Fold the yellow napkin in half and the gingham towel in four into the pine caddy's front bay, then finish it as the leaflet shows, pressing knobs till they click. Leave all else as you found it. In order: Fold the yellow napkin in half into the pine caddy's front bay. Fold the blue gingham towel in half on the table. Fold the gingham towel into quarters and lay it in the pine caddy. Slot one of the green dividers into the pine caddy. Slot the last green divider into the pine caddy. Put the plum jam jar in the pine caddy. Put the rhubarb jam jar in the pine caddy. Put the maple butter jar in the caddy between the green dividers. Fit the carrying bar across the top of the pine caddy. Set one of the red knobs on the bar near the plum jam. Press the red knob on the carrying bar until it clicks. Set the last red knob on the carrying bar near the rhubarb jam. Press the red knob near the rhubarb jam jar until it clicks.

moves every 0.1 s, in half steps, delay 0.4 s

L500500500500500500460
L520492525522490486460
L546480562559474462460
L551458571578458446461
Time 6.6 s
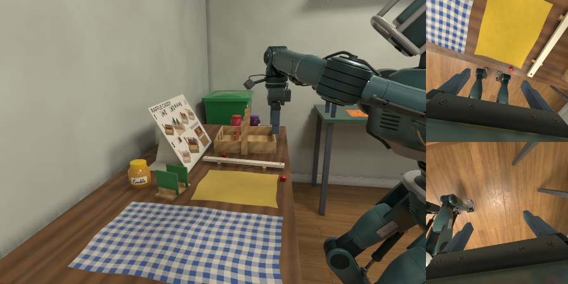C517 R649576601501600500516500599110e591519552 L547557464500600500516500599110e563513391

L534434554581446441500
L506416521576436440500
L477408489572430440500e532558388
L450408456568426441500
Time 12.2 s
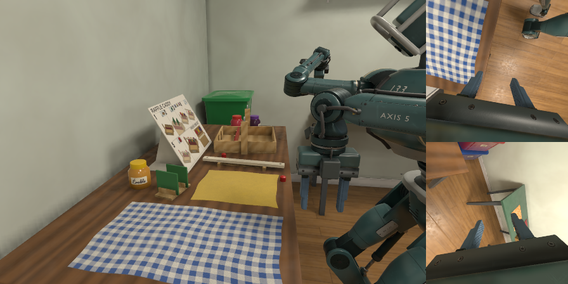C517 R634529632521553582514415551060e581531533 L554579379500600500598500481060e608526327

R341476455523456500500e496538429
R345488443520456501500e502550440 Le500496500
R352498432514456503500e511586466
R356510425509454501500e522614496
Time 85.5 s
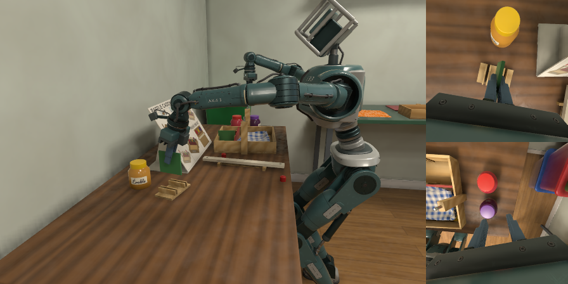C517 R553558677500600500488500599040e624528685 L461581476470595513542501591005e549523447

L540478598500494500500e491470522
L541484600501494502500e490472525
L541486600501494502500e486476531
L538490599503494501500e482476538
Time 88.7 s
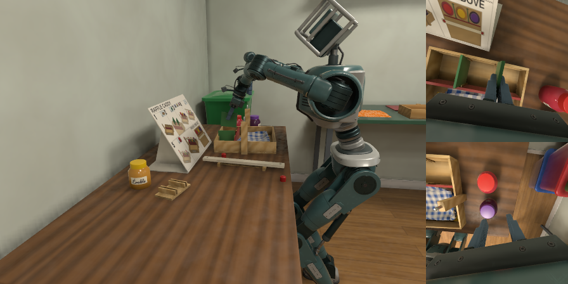C517 R553558677500600500488500599040e624528685 L517584614459591507516500599005e546512538

L506508498e489518493
L504510499501500497500
L500516500500500494500
L496522501498500488500
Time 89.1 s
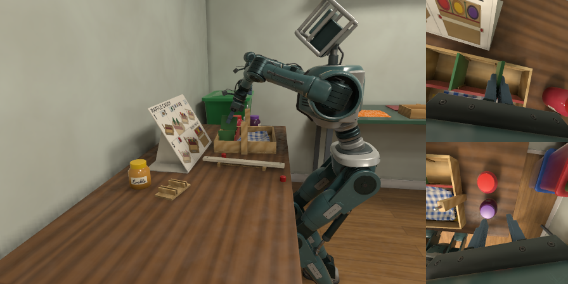C517 R553558677500600500488500599040e624528685 L517587614458590506516501599005e546515539

L494524502497500486500
L496530499498500488500
L496536499
L498542501499500498500
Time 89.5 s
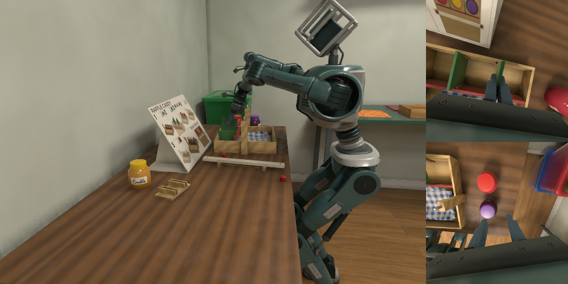C517 R553558677500600500488500599040e624527685 L517591614463593506516500599005e544519539

L498540501
L500526500
hold
hold
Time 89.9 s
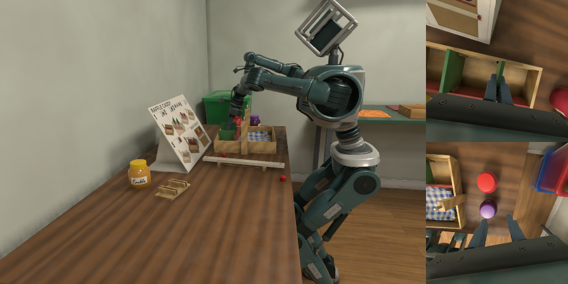C517 R553558677500600500488500599040e624527685 L516598615467594505516500599005e543525540

hold
L500504500500500500515
hold
L500502500
hold
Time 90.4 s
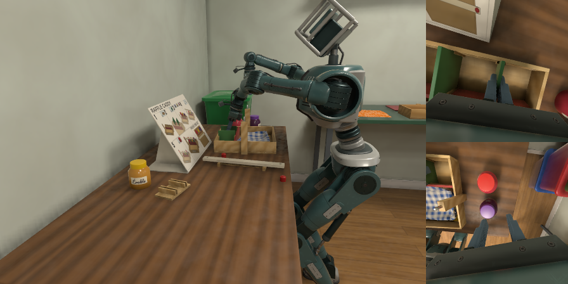C517 R553558677500600500488500599040e624527685 L516600615467594505516500599005e543527540

R504512494500500500537 L500478500
R512534481500496500500 L500440500e504460494
R521554471500494500500 L499414485499502498500
R526564465500494500500 L498412458499504496500
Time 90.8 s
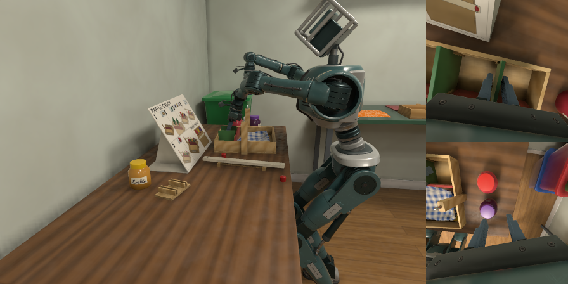C517 R553558677500600500488500599040e624527685 L516601615467594505516500599020e543527540

R525566463500494500500 L494430430498504494520
R524562466500492500500 L494454407496506495500e471454408
R519546476 L494472394495508493500e474460399
R509522488 L492480390495508493500e479470395
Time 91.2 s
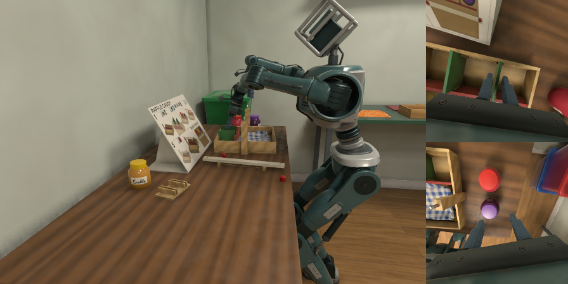C517 R557566673500600500485500599063e629531686 L516588613468595505517501599020e542517535

L491482388495508493500e485478393
L492484390495510493500e491484393
L492482390495510493500e497488393
L491482388495508491500e504492394
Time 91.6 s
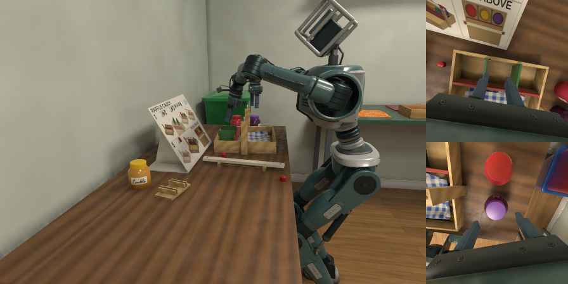C517 R561577667500600500481500598077e633533686 L514578590473596504523502597040e537509514

L491482388497508491500e511496394
L492482390497508492500e518502396
L492482390495508493500e523504400
L490482391495508493500e529508404
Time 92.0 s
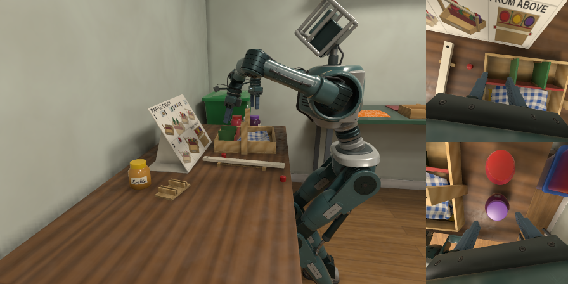C517 R561577667500600500481500598077e633533686 L513574567477597504529503596040e536506492

L490482391495510493500e535508409
L492482390497510492500
L492480390497508492500
L492480390497508492500
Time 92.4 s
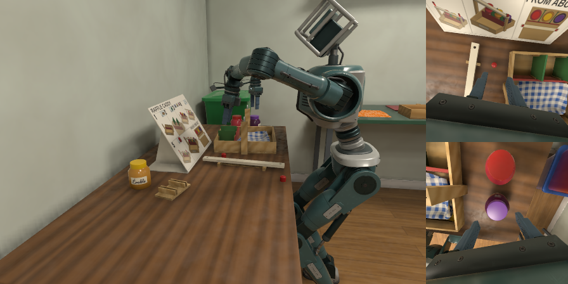C517 R561577667500600500481500598077e633533686 L511570543483598503535503593040e541507470

L492482390495508493500
L492482390495508493500e548518438
L490480391497510492500e548516444
L490480391497510492500
